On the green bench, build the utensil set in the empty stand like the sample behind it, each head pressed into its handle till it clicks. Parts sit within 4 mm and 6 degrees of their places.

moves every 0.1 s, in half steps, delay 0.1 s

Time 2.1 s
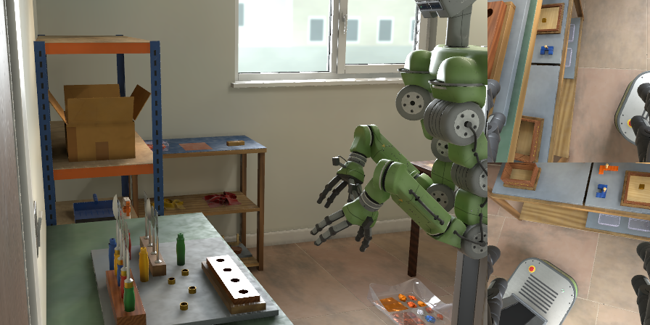C513 R578645727460584464448512585126t518426647i518574647m482574647r482426647e659634717 L567645645459582541589526538126t518574647i518426647m482426647r482574647e652639636

hold
R494504514509500501500 L484498488498498501500
R487510538522500504500 L458494471495492504500e460502492
R479512555531500505500 L435488457493488504500e436502484
R475508562535500506500 L421482447493486504500
R474504565537500505500 L417474440492486507500
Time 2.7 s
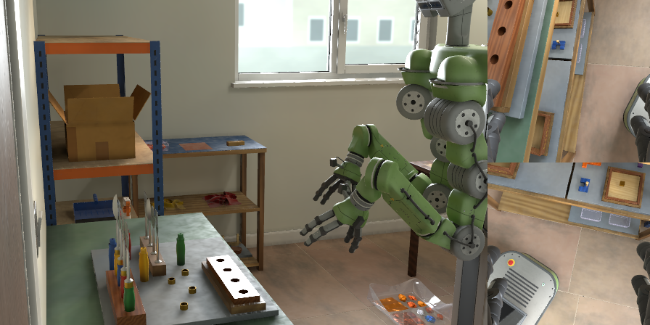C513 R575647736457588478448497585126t518426647i518574647m482574647r482426647e657634718 L556644639455582535586529542126t518574647i518426647m482426647r482574647e645640634

R476500564538500507500 L418468437490484507500
R478496563538500507500 L424460438490484507500
R478492563537500505500 L429454438492484507500
R478486563537500505500 L432448437492484507500
R480480563538500507500 L436444436492482507500
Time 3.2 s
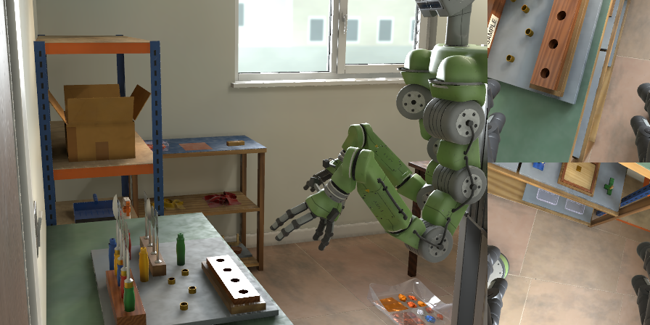C513 R568647754453588507448466579126t518426647i518574647m482574647r482426647e654636721 L535634622447582523578537551126t518574647i518426647m482426647r482574647e621638627

R479476561538500507500 L441440437492482507500
R480474556537500505500 L447436437492484507500
R479468555539498505500 L451430438490484507500
R481464554539498505500 L458424438492484507500
R480460552537498505500 L464420438492482507500
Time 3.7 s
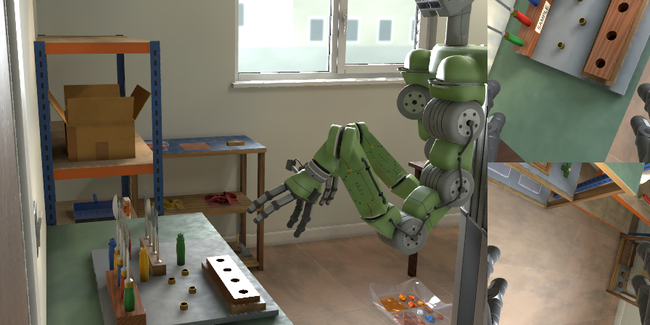C513 R562640770449578536450439561126t518426647i518574647m482574647r482426647e650637724 L519617605440580508567545559126t518574647i518426647m482426647r482574647e602629618

R481458548537498505500 L468418439492482507500
R483454545537500505500 L473416441492482509500
R481450541537500505500 L480412443492484509500
R480446538537498503500 L487408443492484507500
R483444534539498503500 L492406446492482507500
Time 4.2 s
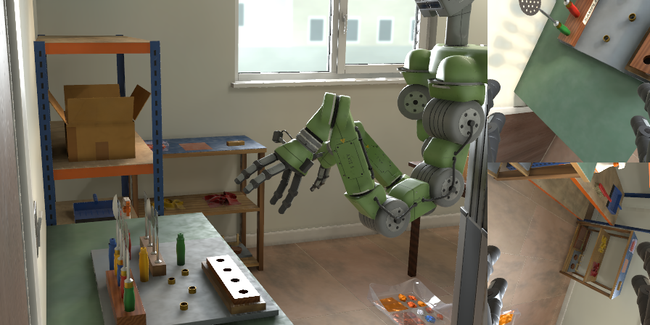C513 R556627783446560559452420536126t518426647i518574647m482574647r482426647e646639726 L511595588436576493555552565126t518574647i518426647m482426647r482574647e588615610

R485440532539498505500 L499406448492482509500
R484438528537498505500 L504404453494482508500
R484438524537498503500 L511402455494482508500
R485436519537498503500 L516402457492482509500
R486434515539498503500 L520412462492484507500
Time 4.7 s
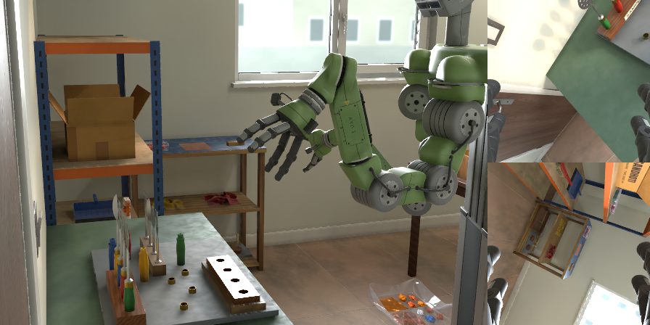C513 R551611791443536574453412506126t518426647i518574647m482574647r482426647e642639728 L511570574433571479540559570126t518574647i518426647m482426647r482574647e581597603

R485432511539498503500 L521426473494486506500
R485432505537498503500 L517450482
R485430500537498503500 L508478493499496503500
R486430496539498503500
R487430491539498503500
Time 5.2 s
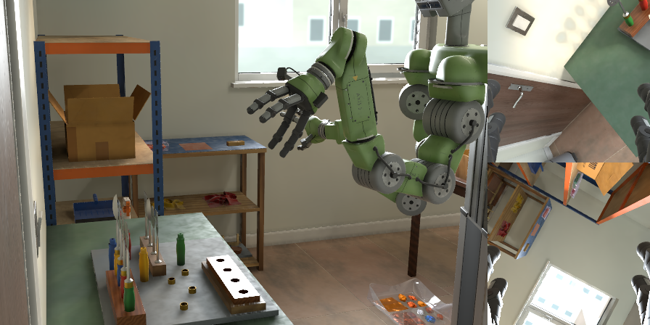C513 R546591793441508581455414475126t518426647i518574647m482574647r482426647e638640729 L514557568433568471532562571126t518574647i518426647m482426647r482574647e581585601

R488430489539498503500
R489430485536498501500
R490432480536498501500 L505498503
R490432476539498503500
R489434470539498503500
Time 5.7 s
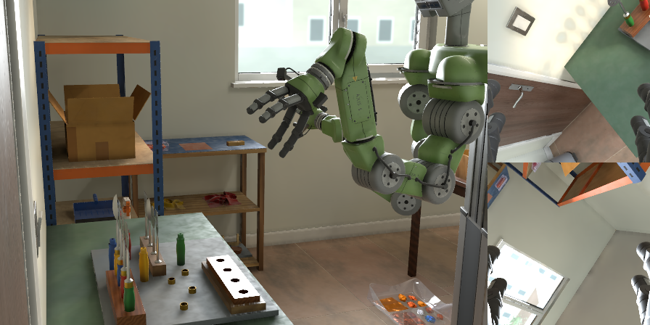C513 R542570787440477577456430444126t518426647i518574647m482574647r482426647e633640730 L514557568433568470532563571126t518574647i518426647m482426647r482574647e581586601

R489436466538498501500
R491438463538500501500
R491438459538500501500
R492440454538498501500
R492444452538498501500
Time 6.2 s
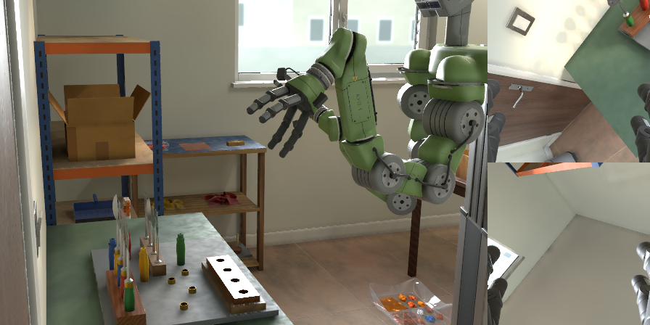C513 R539553776440452564456453423126t518426647i518574647m482574647r482426647e629639730 L514557568433568470532563571126t518574647i518426647m482426647r482574647e581586601

R493448452536500501500
R494454454532500501500
R496470468523498501500e492500500 Le523488514
R500486487 L503498501
R504496501503500501500
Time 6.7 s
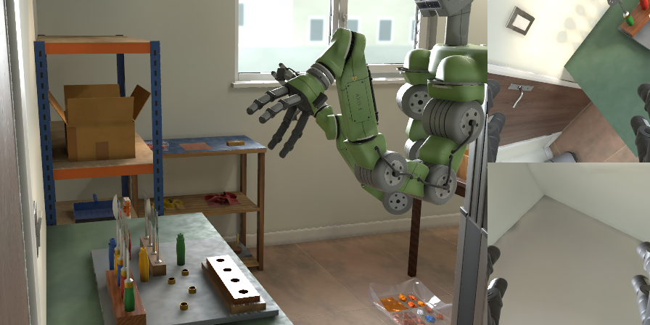C513 R536543766439439551457472414126t518426647i518574647m482574647r482426647e626639730 L514557568433568471532562571126t518574647i518426647m482426647r482574647e583585602

hold
hold
hold
hold
hold
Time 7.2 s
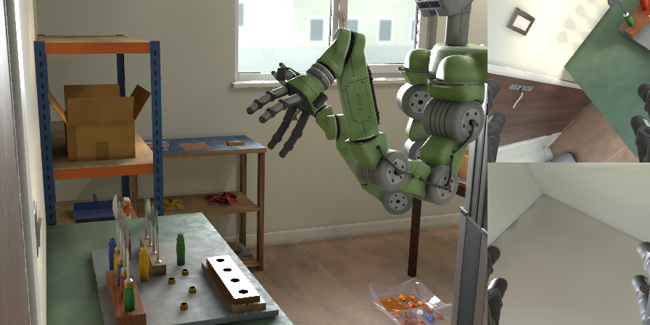C513 R536543766440438551457472414126t518426647i518574647m482574647r482426647e626639730 L514557568433568470532563571126t518574647i518426647m482426647r482574647e584584603

R505498503 L505496503
R506498505
L505498503
hold
hold
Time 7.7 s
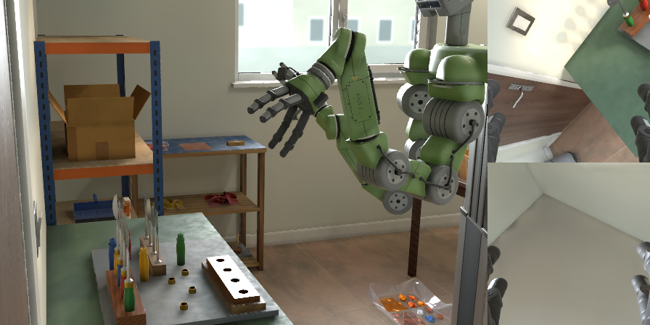C513 R537543766440438551457472414126t518426647i518574647m482574647r482426647e626639730 L514557568433568470532563571126t518574647i518426647m482426647r482574647e584584603

L503498501
R503496497502500499500
R504486486509500501500
R502474474518502503500
R502464458528504502500
R501458441537504503500
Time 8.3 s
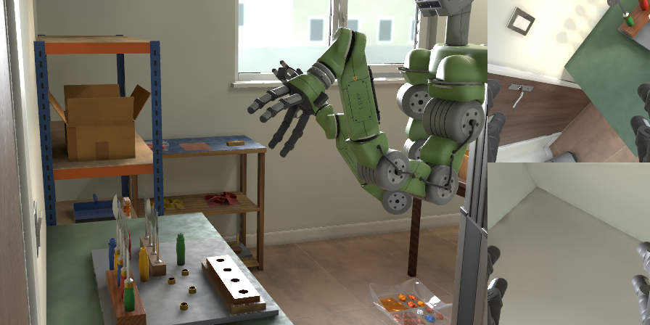C513 R537539762441433546456479413126t518426647i518574647m482574647r482426647e625639730 L514557568433568470532563571126t518574647i518426647m482426647r482574647e584584603

R500452425545504505500
R498450406554506504500
R496450386562508504500
R495458368570508503500
R493472354576508504500
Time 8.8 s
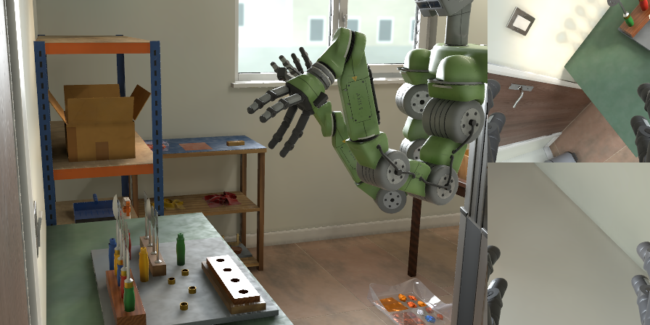C513 R535525732445417509450525417126t518426647i518574647m482574647r482426647e619637729 L514557568433568470532563571126t518574647i518426647m482426647r482574647e584584603

R487488343582510502500
R481508336588512500500e476482489
R475530336591512497500e464488486
R465556345592516494500e464488484
R461574361594516492500
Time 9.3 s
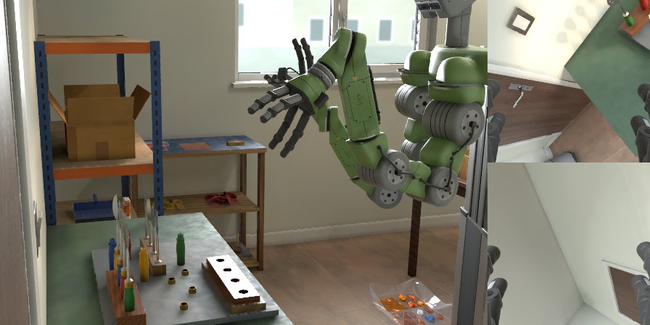C513 R530528692442429459443571458126t518426647i518574647m482574647r482426647e615633726 L514557568433568470532563571126t518574647i518426647m482426647r482574647e584584603

R459592381595518489500
R458602406595520489500
R458608433593522488500
R460608460588526486500
R463604488585528484500
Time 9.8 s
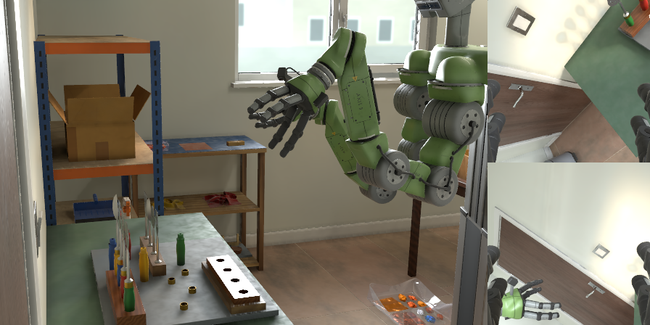C513 R517556665427484433450579536126t518426647i518574647m482574647r482426647e609627721 L514557568433568470532563571126t518574647i518426647m482426647r482574647e584584603

R471594513581528483500
R478580532574526483500
R487568546568528483500
R494554556560528484500e485480478
R502540560554526485500
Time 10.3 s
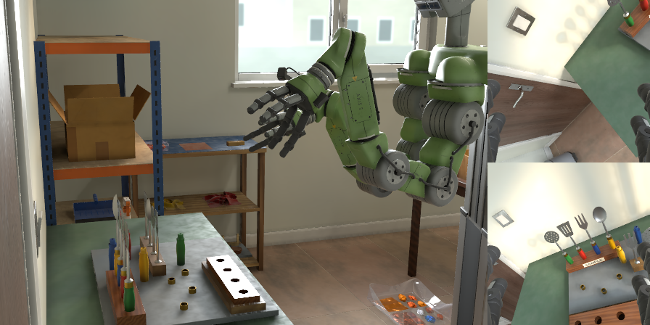C513 R510581673414537465479537591126t518426647i518574647m482574647r482426647e605620714 L514557568433568470532563571126t518574647i518426647m482426647r482574647e584584603

R508528558548524485500
R512518553540522488500
R513510548532518490500
R512504538525514492500
R511502528517510493500
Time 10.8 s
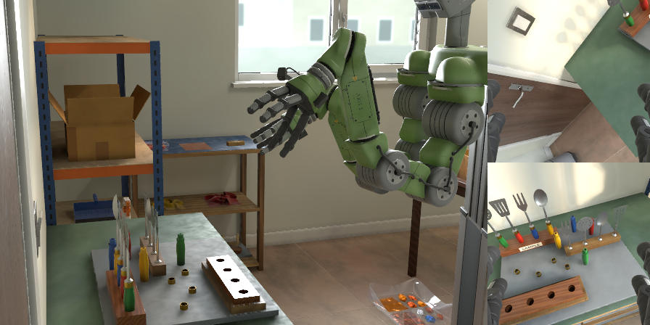C513 R512586686415552494497506600126t518426647i518574647m482574647r482426647e604617711 L514557568433568470532563571126t518574647i518426647m482426647r482574647e584584603

R508500519510508497500
R505498509504504499500
R503500503
hold
hold
hold
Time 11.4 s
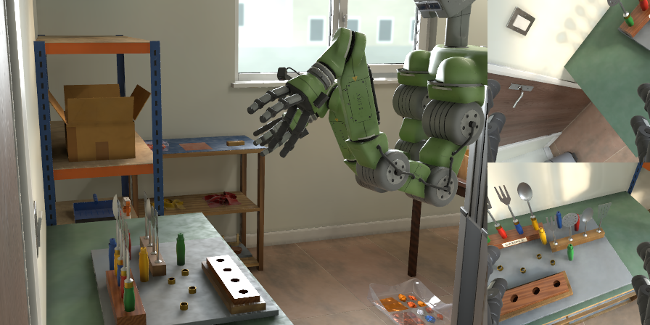C513 R513586689416555501501500600126t518426647i518574647m482574647r482426647e604615710 L514557568433568470532563571126t518574647i518426647m482426647r482574647e584584603

B504496504
B513489513
B524481523
B534474532
B541468539
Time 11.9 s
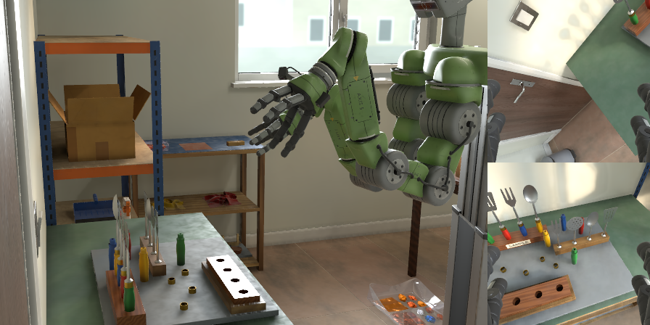C513 R505586688416554496495500600126t518426647i518574647m482574647r482426647e593616715 L514556567434568467528563573126t518574647i518426647m482426647r482574647e580584606

B547463545
B550461547
B552460549
B551462548
B547465545
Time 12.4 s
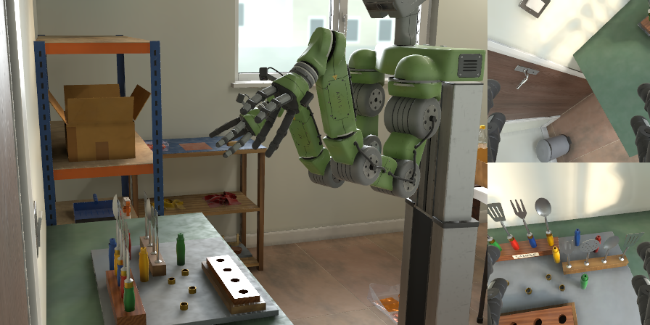C513 R481586684418555483480500598126t518426647i518574647m482574647r482426647e568615722 L508557566441568457516563576126t518574647i518426647m482426647r482574647e570584613

B541469539
B533474532
B524480524
B514488514
hold
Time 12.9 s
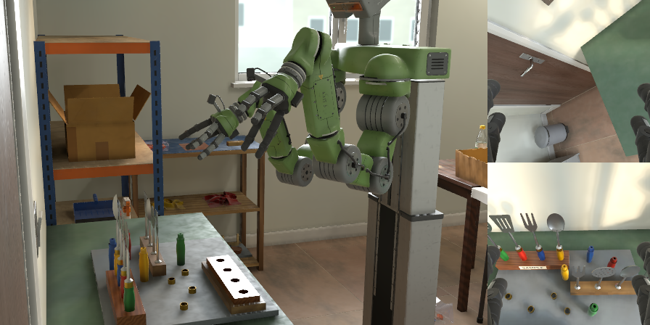C513 R463587677421555473468500595126t518426647i518574647m482574647r482426647e544615726 L504557563447568450507563578126t518574647i518426647m482426647r482574647e560584618

hold
hold
hold
hold
hold
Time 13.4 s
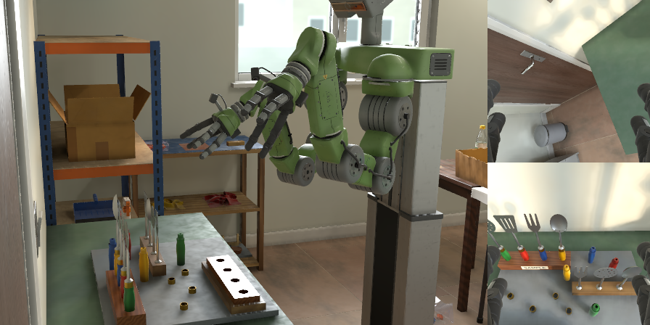C513 R464586676421554473468500595126t518426647i518574647m482574647r482426647e542615726 L506557562446568450506562578126t518574647i518426647m482426647r482574647e559584618

hold
hold
hold
hold
hold
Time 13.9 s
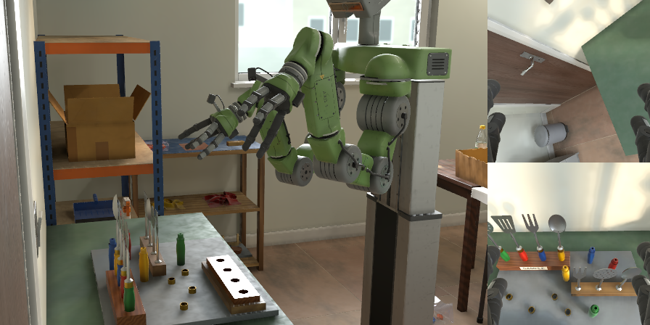C513 R463586676421555473468500595126t518426647i518574647m482574647r482426647e542615726 L505557563447568450507563578126t518574647i518426647m482426647r482574647e559584618

R499504504 L499502504
R499514504e498514501 L499512504e498514501
R501524504e497526499 L499522504e497526499
R501532502e497536499 L503532503e497536499
R503540501e500540500 L503542503e500544500
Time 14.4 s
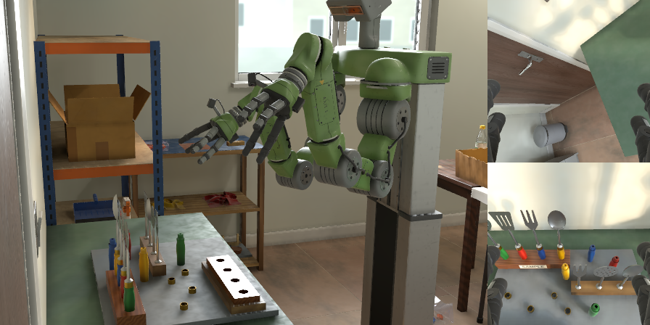C513 R463590676421555473468500595126t518426647i518574647m482574647r482426647e542618727 L505560563447568450507563578126t518574647i518426647m482426647r482574647e559587618

R503550503e503548503 L503552503e500552500
R503550503e501550504 L501550504e498552501
R501548504e501548502 L501546504e498548501
R501544504e498544501 L501540504e497542499
R501542504e497544499 L503540503e499542498
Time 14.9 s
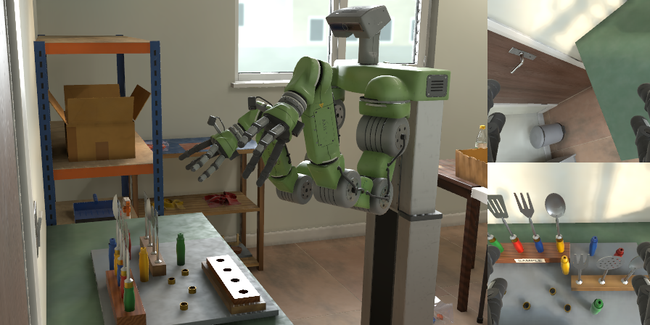C513 R463605676421555473468500595126t518426647i518574647m482574647r482426647e543633727 L505575563447568450507563578126t518574647i518426647m482426647r482574647e559602618

R501540502e497542499 L503540503e499542498
R503542501e500542500 L503542501e498544501
R503540501e500542500 L501540502e497542499
R501540504e497542499 L501540504e498542501
R501542504e497542499 L501540504e498542501
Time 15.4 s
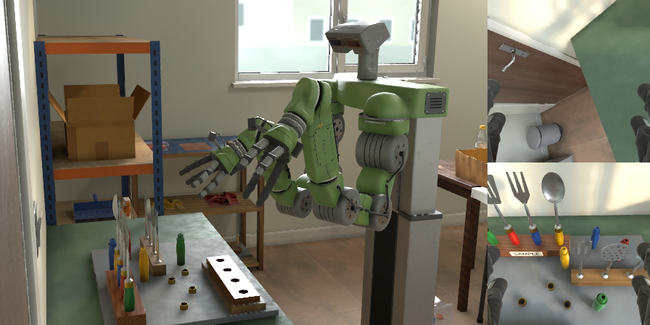C513 R463616676421555473468500595126t518426647i518574647m482574647r482426647e543644727 L505586562447568450507563578126t518574647i518426647m482426647r482574647e559614618

R501542504e500542500 L501540504e497542499
R503540501e499542498 L501538504e497542499
R501540502e497542499 L503540503e498542501
R501540504e497542499 L503540503e500542500
R501542504e500542500 L501540504e498542501
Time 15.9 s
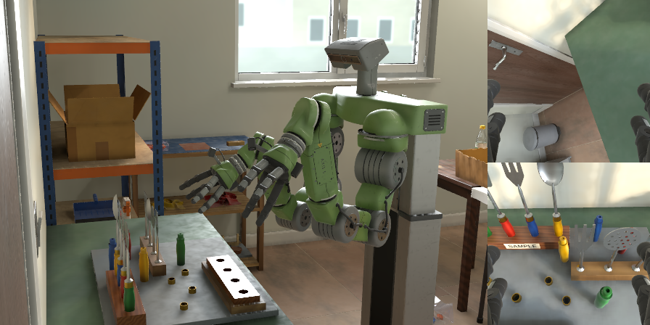C513 R463627676421555473468500595126t518426647i518574647m482574647r482426647e542656727 L505598563447568450507563578126t518574647i518426647m482426647r482574647e559625618

R503540503e500540500 L501538504e497540499
R503538501e499540498 L501536504e497540499
R501530502e496536495 L503530501e497534499
R501522502e494528494 L503522501e497526497
R501512504e497516497 L503510503e497514499
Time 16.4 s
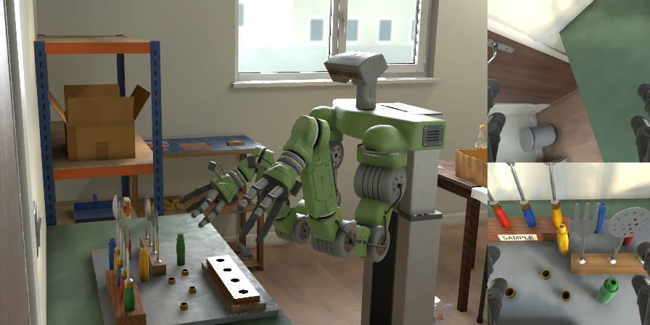C513 R463636676421555473468500595126t518426647i518574647m482574647r482426647e542664727 L505606563447568450507563578126t518574647i518426647m482426647r482574647e559633618

L501502504e497506499
hold
hold
hold
R497498503501500497500
R478490509505500488500t500506500i500494500m500494500r500506500
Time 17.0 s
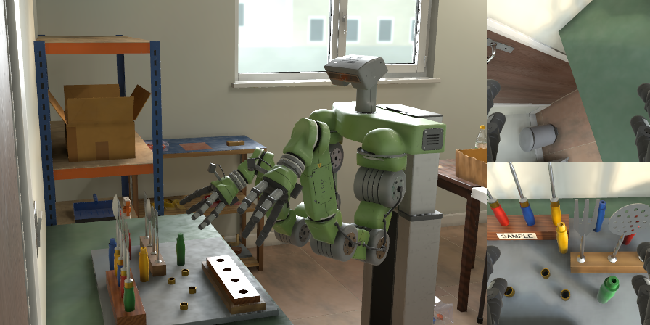C513 R463637676421555473468500595126t518426647i518574647m482574647r482426647e542666726 L505607563447568450507563578126t518574647i518426647m482426647r482574647e559635618

R455482516507500477500t500512500i500488500m500488500r500512500
R434472524509502468500t500511500i500489500m500489500r500511500
R421462529510502465500t500509499i500489499m500489499r500511499
R410456528513500467500t500506500i500489500m500489500r500511500
R403456526511500467500t500505500i500489500m500489500r500511500
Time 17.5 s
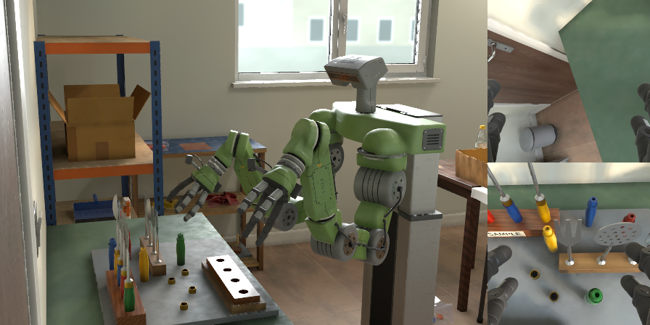C513 R450632681434572478469500595106t518439647i518561647m482561647r482439647e527649723 L505607563447568450507563578126t518574647i518426647m482426647r482574647e559635618

R399464527510500470500t500506500i500488500m500488500r500512500
R400480529508500472500t500507500i500489500m500489500r500511500
R405510540507500475500t500508500i500496500m500496500r500505500
R415536549506502479500t500508500i500495500m500495500r500505500
R428560552505500482500t500509500m500496500
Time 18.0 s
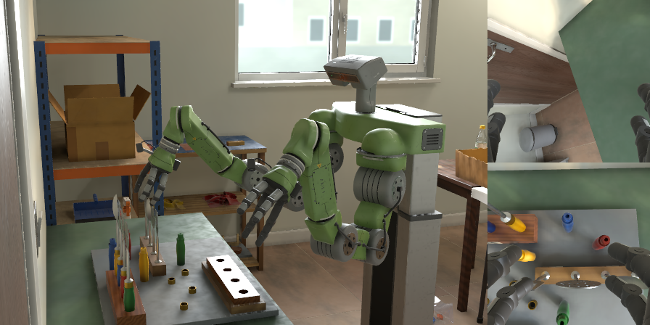C513 R423628690460591487469500595079t518450647i518545647m482545647r482455647e502616726 L505607562447568450507563578126t518574647i518426647m482426647r482574647e559635618

R439574548505500484500t500501500i500493500m500493500r500507500
R449588539504500486500t500515499i500473495m500473495r500527495
R456594528505500488500t500501500i500499500m500499500r500501500
R469586516504500492500t500502500m500505500
R479570506503500497500
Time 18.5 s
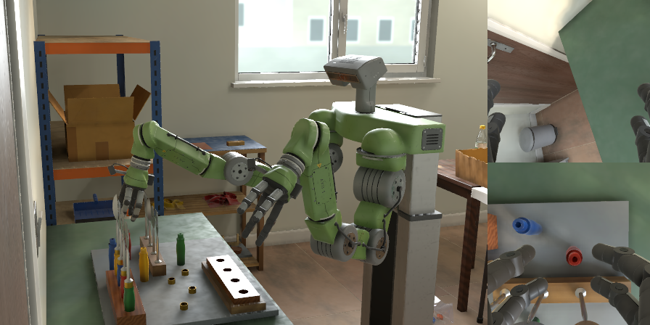C513 R408649700475596491469500595054t518461647i518531646m482531646r482469646e493616730 L505607563447568450507563578126t518574647i518426647m482426647r482574647e559635618

R487552500r500493500
R493538498500500500500m500503500
R497524499
R499512503i500501500
R501506502
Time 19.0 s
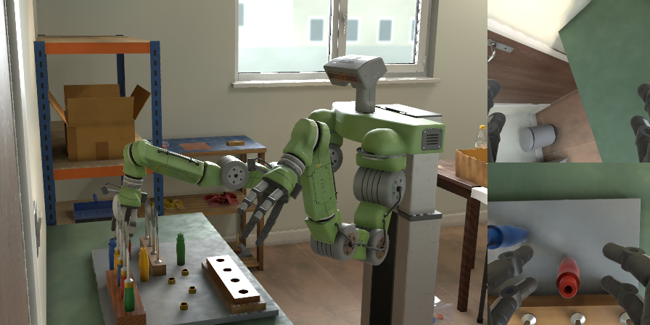C513 R405660700476597492469500595066t518459647i518541647m482541646r482458646e491619729 L505607563447568450507563578126t518574647i518426647m482426647r482574647e559635618

R503504501
hold
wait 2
Ri500499500m500499500r500501500
R504498501t500504500i500494500m500494500r500506500
Rt500502500i500498500m500498500r500502500
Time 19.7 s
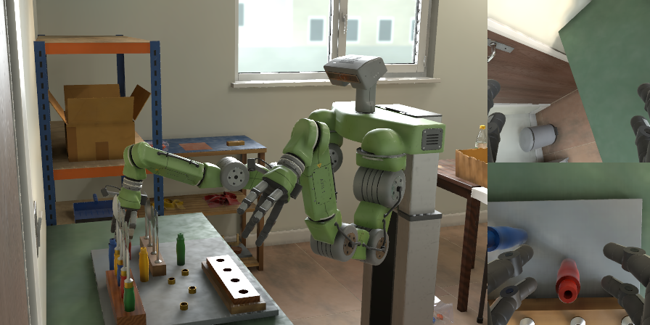C513 R405661700476597492469500595066t518459647i518541647m482541646r482459646e492620729 L505607563447568450507563578126t518574647i518426647m482426647r482574647e559635618

Rt500507500i500493500m500493500r500507500
Rt500511500i500490500m500490500r500510500
Rt500512500i500488500m500488500r500512500
Rt500512500i500488500m500488500r500512500
Rt500513500i500488500m500488500r500512500
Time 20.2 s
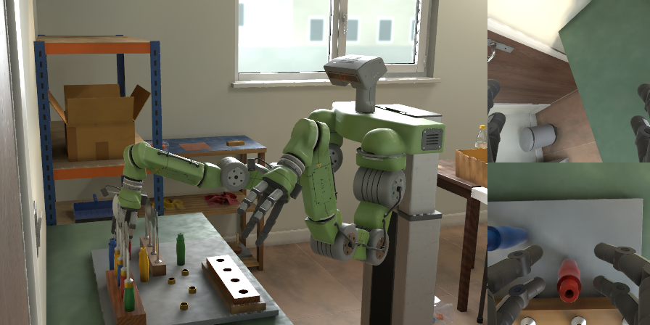C513 R405661699476597492469500595044t518470647i518531647m482531647r482469647e492620729 L505607563447568450507563578126t518574647i518426647m482426647r482574647e559635618

Rt500511500i500488500m500488500r500512500
Rt500503499i500495499m500496499r500504499
Rt500507498i500489497m500490497r500510497
Rt500501500i500499500m500499500r500501500
Rt500505499i500495499m500494499r500506499
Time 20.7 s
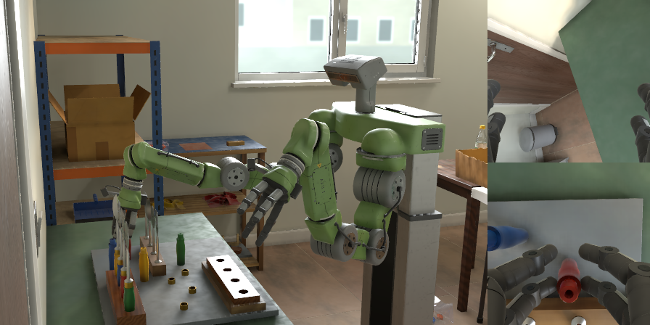C513 R405661699476597492469500595014t518484646i518515645m482518646r482481646e492620729 L505607563447568450507563578126t518574647i518426647m482426647r482574647e559635618

Rt500505498i500493497m500489497r500511497
Rt500507497i500490496m500487495r500513495
R505496503
R506476498500494500500i500496499m500488496r500512496
R509452489500486500500t500493503i500509504m500498501r500502501
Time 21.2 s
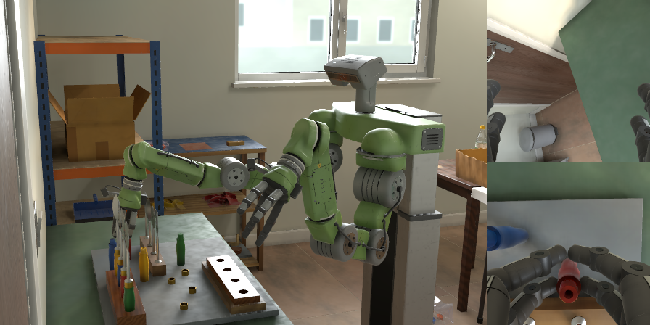C513 R405661699476597492469500595000t518491643i518506642m482517646r482482646e492620729 L505607563447568450507563578126t518574647i518426647m482426647r482574647e559635618

R521432466500478500500r500503501
R533426446498474501500
R542428433500474500500m500496499r500505499
R547434427500476500500
R551442421500476500500m500495498r500505498
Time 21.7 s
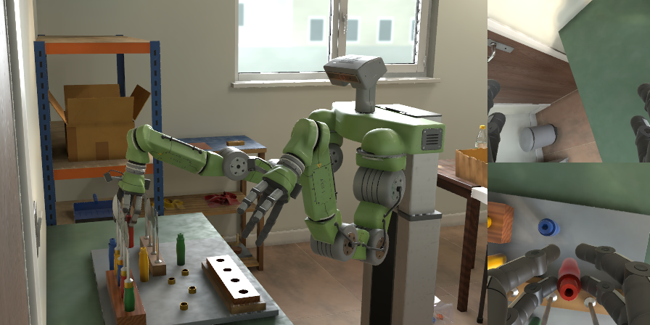C513 R411645688477597488452500588014t518485646i518515646m482518648r482482648e493609725 L505607563447568450507563578126t518574647i518426647m482426647r482574647e559635618

R553448421500478500500m500494498r500506498e515470460
R557456422499480498500e516480457 Le497500497
R562462424499480498500m500494498r500507497e521484460
R569470426500480500500m500493498
R577478430498482501500
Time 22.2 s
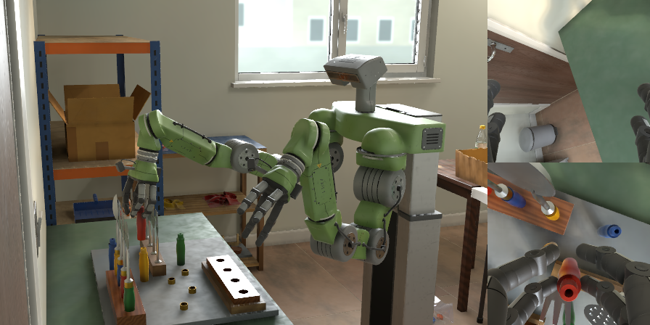C513 R425632667480597484435500576014t518484646i518515646m482518647r482482647e499601714 L505607563447568450507563578126t518574647i518426647m482426647r482574647e559635618

R586494438499484498500r500507497
R592506446499486498500m500492497r500508497
R595520456500486500500m500491497
R598528465500486500500r500508498
R601532475499488498500m500491497r500509498
